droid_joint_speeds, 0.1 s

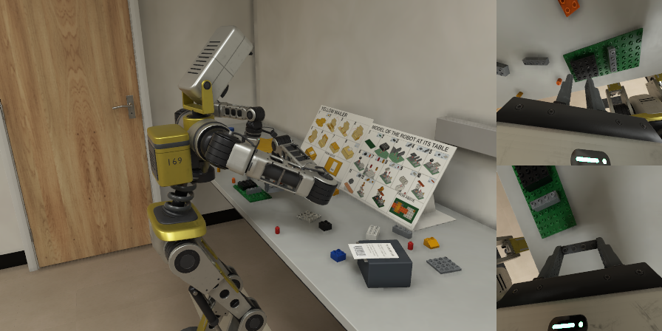R joints 63 26 -76 121 67 -80 8, 329 30 69, 6 40 -92, 99 -14 0, 62. L joints 88 62 -88 130 94 -97 37, 308 232 113, -12 7 -99, -52 -86 0, 24. Torso joints 367. Base. Camera -290 -1291 644, 34 89 -32, 93 -37 -4

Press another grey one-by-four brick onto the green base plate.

[-0.03, -0.60, -0.20, -0.24, -0.14, 0.01, -0.01, 0.52, 0.00, 0.00, 0.00, 0.00, 0.00, 0.00, 0.00, 0.78, 0.000, 0.000, 0.000, 0.00]
